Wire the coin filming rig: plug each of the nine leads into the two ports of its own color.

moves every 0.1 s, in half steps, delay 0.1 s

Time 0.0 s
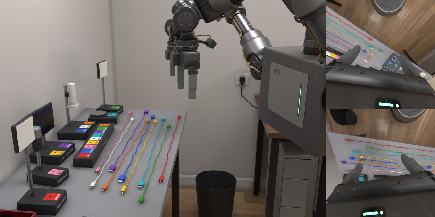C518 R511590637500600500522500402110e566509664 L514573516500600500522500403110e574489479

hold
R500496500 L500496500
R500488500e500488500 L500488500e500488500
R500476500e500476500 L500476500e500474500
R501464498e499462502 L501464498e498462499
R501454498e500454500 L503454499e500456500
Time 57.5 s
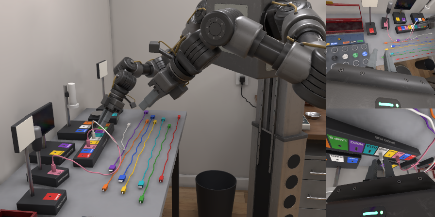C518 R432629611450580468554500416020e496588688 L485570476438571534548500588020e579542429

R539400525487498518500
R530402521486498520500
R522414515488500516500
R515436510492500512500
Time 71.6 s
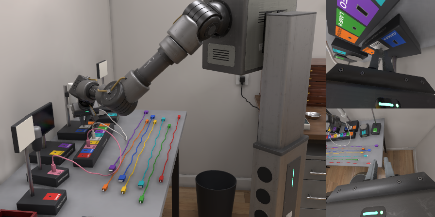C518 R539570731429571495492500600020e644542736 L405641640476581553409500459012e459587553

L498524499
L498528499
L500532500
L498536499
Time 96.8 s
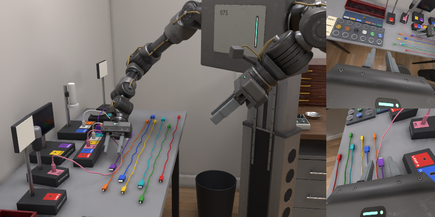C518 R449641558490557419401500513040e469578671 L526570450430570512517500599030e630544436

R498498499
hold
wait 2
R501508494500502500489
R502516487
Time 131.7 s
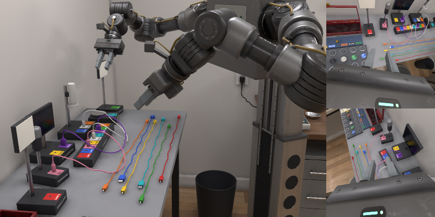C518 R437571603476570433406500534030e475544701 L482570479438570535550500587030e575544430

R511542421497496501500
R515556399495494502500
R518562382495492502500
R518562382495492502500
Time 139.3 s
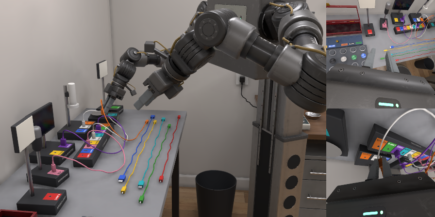C518 R428632647452582468555500417012e510582706 L482570479438570535550500587030e575544430

R500526500
hold
R501500498500500500500
hold
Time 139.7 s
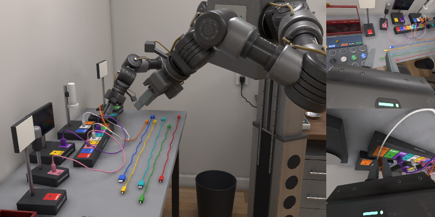C518 R428637647452582469555500416012e512585704 L482570479438570535550500587030e575544430

R501500498
hold
R500504500
R498506499
R497510501
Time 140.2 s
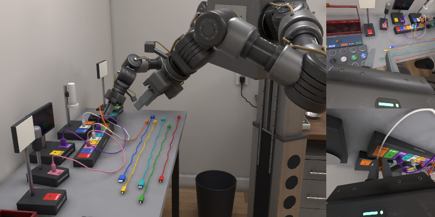C518 R428638647452582469555500416012e512586704 L482570479438570535550500587030e575544430

R496510500
R498510499
R500510500
R502512501
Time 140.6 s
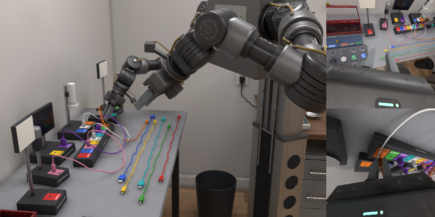C518 R427640647452582469555500416012e512587703 L482570479438570535550500587030e575544430

R500512500
R500514500
R500516500
R500518500
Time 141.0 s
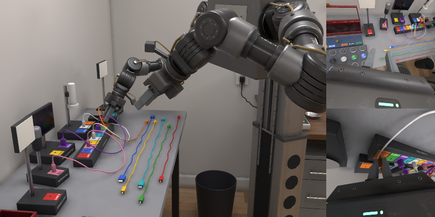C518 R427641647452582469555500416012e513587703 L482570479438570535550500587030e575544430

R500520500
R500524500
R500526500
R500526500
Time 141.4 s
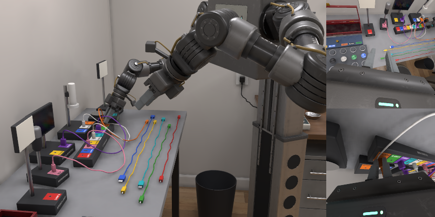C518 R427643647451581468555500416012e514588703 L482570479438570535550500587030e575544430

R500532500
R500536500
R495506502501500498500
R497506501502500496500
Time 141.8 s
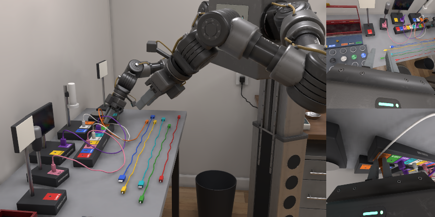C518 R427643647450580468555501416012e514588703 L483570479438570536550500587030e575544430

hold
hold
hold
hold
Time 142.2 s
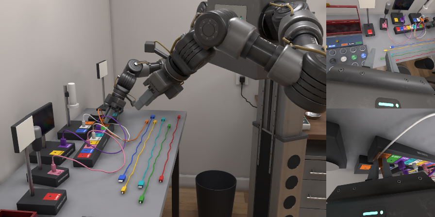C518 R427643647451581468555500417012e514588703 L482570479438570535550500587030e575544430

R497502501500500500500
hold
hold
hold
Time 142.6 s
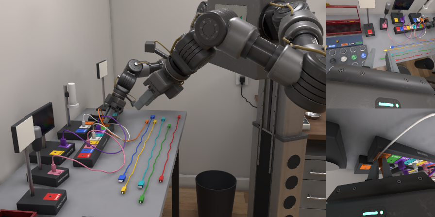C518 R427643647451581468555500417012e514588703 L482570479438570535550500587030e575544430

R500500500500500500500
hold
hold
hold
hold
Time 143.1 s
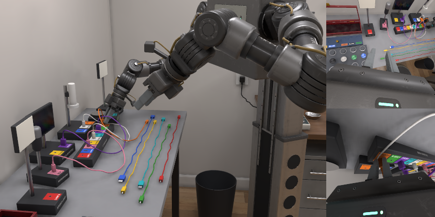C518 R427643647451581468555500417012e514588703 L482570479438570535550500587030e575544430

R500500500500500500510
R500500500500500500508
hold
hold
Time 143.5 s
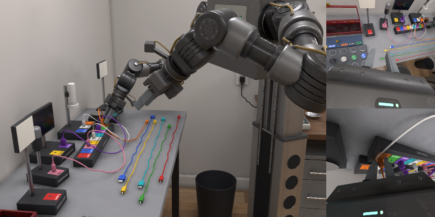C518 R427643647451581468555500417020e514588703 L482570479438570535550500587030e575544430

R503496504501500498500
R512484508
R524464516
R542438524
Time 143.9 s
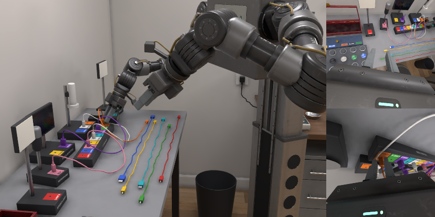C518 R429640648452582468555500417020e515586706 L482570479438570535550500587030e575544430

R547416531498500504500
R549404532493500510500
R543402527488500516500
R536398522486500520500
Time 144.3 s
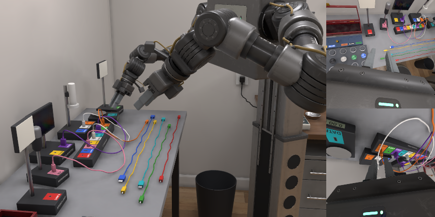C518 R439622654447577465555500416020e523575718 L482570479438570535550500587030e575544430

R527404517486500520500
R518422513490500515500
R510448507494500508500
R504474502
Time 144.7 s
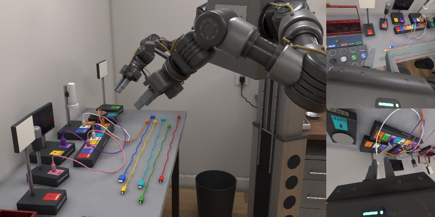C518 R443607657440569461555500416020e531570723 L482570479438570535550500587030e575544430

R500492500499500502500
hold
hold
hold
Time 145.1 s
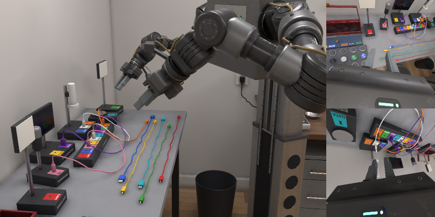C518 R443605657439568460555500416020e532569724 L482570479438570535550500587030e575544430

B500500496
B500500488
B500500478
R500500504 L498500504 B500500469
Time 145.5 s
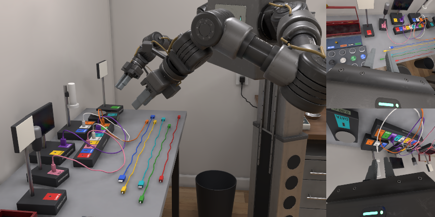C518 R445605661438568462552500415020e536569726 L479570482440570537552500585030e570544430

B500500461
B500500453
B500500445
R502500501 B500500438
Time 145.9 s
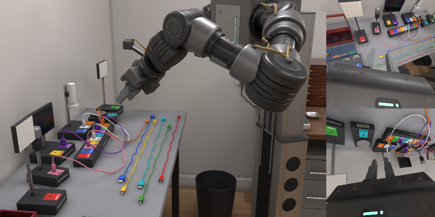C518 R455605677434568470542500409020e549569730 L467570495444570544562500579030e555544433

L499500502 B500500432
B500500428
B500500423
B500500421
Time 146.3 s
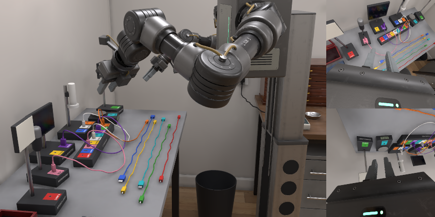C518 R479605706428568486520500402020e587569735 L449570526456570556578500562030e517544446

R502500501 B500500418
B500500417
B500500416
B500500417
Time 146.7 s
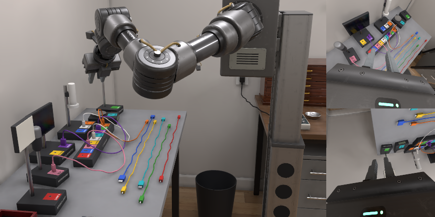C518 R507605726427568501499500400020e614569732 L439570556469570564590500544030e492544461

B500500419
B500500422
B500500427
B500500432
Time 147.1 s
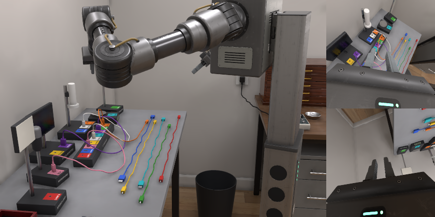C518 R545605742430568520473500404020e654569718 L436570596486570570598500519030e460544494

B500500438
R498500499 B500500445
B500500453
L499500497 B500500461
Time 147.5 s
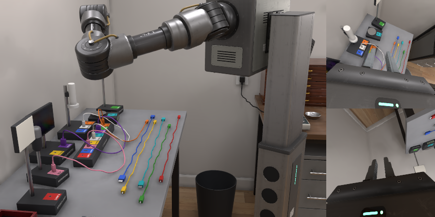C518 R569605746434568531458500409020e671569708 L439570619497570571600500504030e448544512

B500500470
R498498499 B500500478
R496500498 L499500497 B500500488
R496500498 L499500497
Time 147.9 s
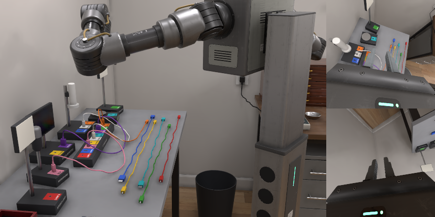C518 R582605747436568536451500413020e682569699 L442570631503570571600500496030e441544525

hold
hold
hold
hold
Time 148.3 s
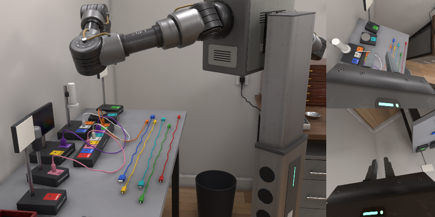C518 R582605747437568536451500413020e683569699 L442570631503570571600500495030e441544526

R490488498511486496500
R477474493523472493500
R461458488538452489500
R452450484552436485500
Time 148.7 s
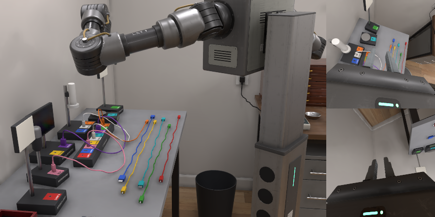C518 R578601746433566534467515407020e682567702 L442570631503570571600500496030e441544526

R453450482561430485500
R454454485565428484500
R457460484567430485500
R457460484569430484500 L502502501500500500503
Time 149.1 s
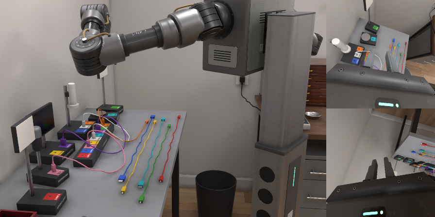C518 R570593743426561528510551415020e680564706 L442570631503570571600500496030e441544526

R459462485569430486500 L510514511
R459464485571432485500 L523530526503502499500
R459468485571432485500 L539552548504504500500
R459468485573432486500 L552568563504506500500
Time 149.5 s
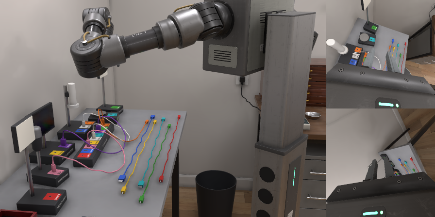C518 R562585740421558520548579462020e676560712 L445574634504570572600500495033e441546528

R460470486573432486500 L559578570507508499500
R460472486571432485500 L559576572507508499500
R457472484572432483500 L561580571507508499500
R455474483571432485500 L561578571509508500500
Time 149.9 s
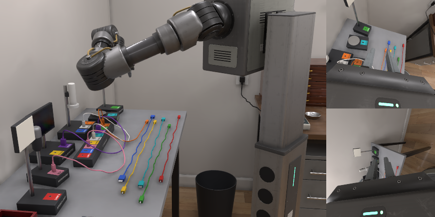C518 R554580737419558511559576528020e670555720 L456589648508567574599500489033e443559538

R453476482569430484500 L559584568510508498500
R454476480567428485500 L554588563510508498500
R450476480566426487500e413488543 L544596556509508500500
R446478479563426488500e418472543 L533604547509506500500
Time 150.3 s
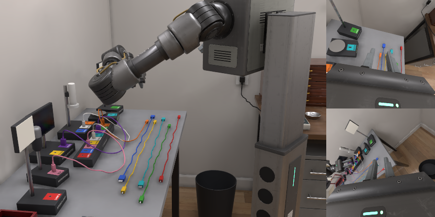C518 R544575733423564501537543582020e656554729 L468606662513562577599499484033e450574547

R446480479558432490500e426456540 L523612535509506500500
R450482480548440492500e437450534 L518614528507506499500
R459486485536456495500e450458525 L511606523
R470490488523470498500 L507592519
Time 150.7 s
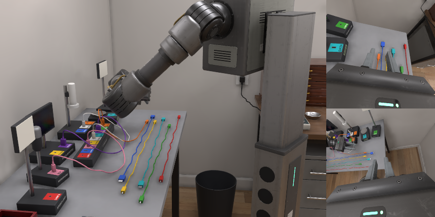C518 R534571729429570493497507600020e640547736 L473628669517558579598499479033e460587551

R486496493512484499500 L503568512502500501500
L504548506
L501524503
hold
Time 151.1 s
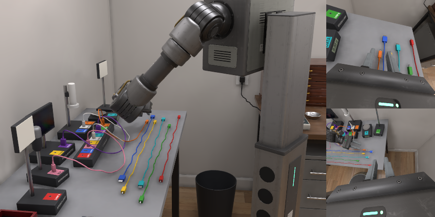C518 R531571728430571491486500599020e635544738 L473641672518558580598500479033e466593554

hold
hold
L503508504500498500488
L508516511
L512526517500496500500
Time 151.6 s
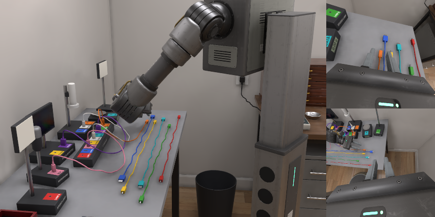C518 R531571728430571491487500599020e635544738 L474642672517558580598500479027e467594555

L511532519
L508536515
L505532513
L501524507
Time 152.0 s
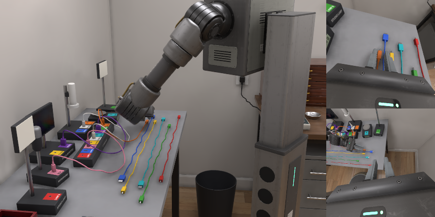C518 R531571728430571491487500599020e635544738 L476648675516557580598500481021e470596558

L501516503
L500508500
hold
hold
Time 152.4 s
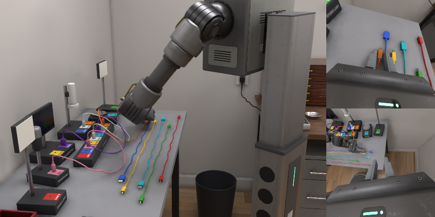C518 R531571728430571491487500599020e635544738 L476652676516557580598500481021e471597560

L498500499500498500479
hold
hold
L500500500
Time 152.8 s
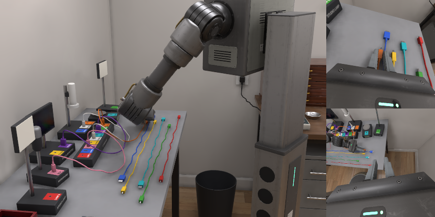C518 R531571728430571491487500599020e635544738 L476652676515557581598500482012e472597559

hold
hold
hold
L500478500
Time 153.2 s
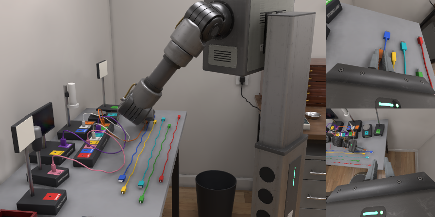C518 R531571728430571491487500599020e635544738 L476652676515557581598500482012e472597559

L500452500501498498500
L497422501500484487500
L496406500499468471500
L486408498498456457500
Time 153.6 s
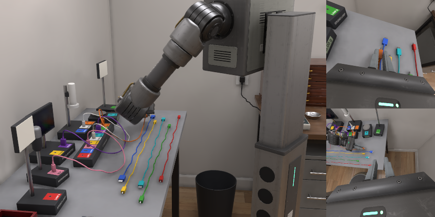C518 R531571728430571491487500599020e635544738 L475639676512557582599491492013e469596556

L476420495501450452500
L466434493503446448500
L462442491503446448500e517512488
L456448490503446446500
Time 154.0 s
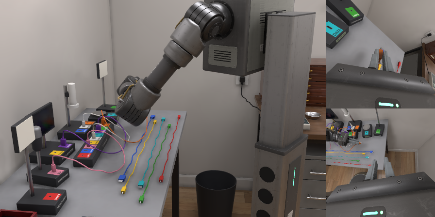C518 R531571728430571491487500599020e635544738 L469624675501554584587458526012e471597553

L456454490506446445500
R500500500 L454456489509446444500
L453460487509448444500
L451464486509446444500
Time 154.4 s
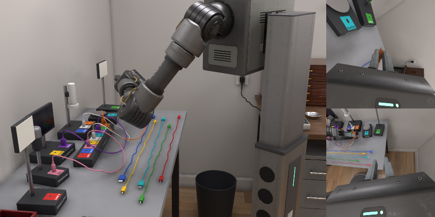C518 R531571728430571491487500599020e635544738 L461616673491552585556432547012e473599552

L451466486510446443500
L453468487510446443500
L451470486511446441500
L451474486511444441500
